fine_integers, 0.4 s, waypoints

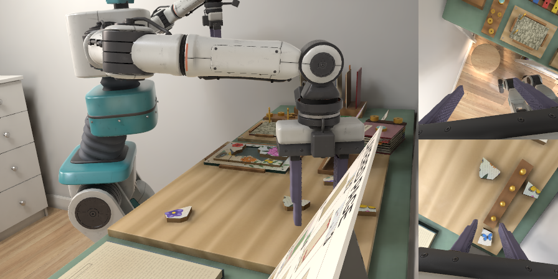R 421 -625 870, 0 1 -100, 99 -17 0, 54. L 370 329 1054, 0 0 -100, 0 -100 0, 128. Base. Camera 208 -1203 1203, 7 95 -30, 99 -9 -7
42144,-62544,86995,-23992,-20181,-48,5422,36990,32852,105377,31404,1,21,12800,0,0,0

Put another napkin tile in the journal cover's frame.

41337,-68553,85839,-26011,-17638,-28,5421,36991,32852,105368,31410,2,11,12800,-16,-1,-4
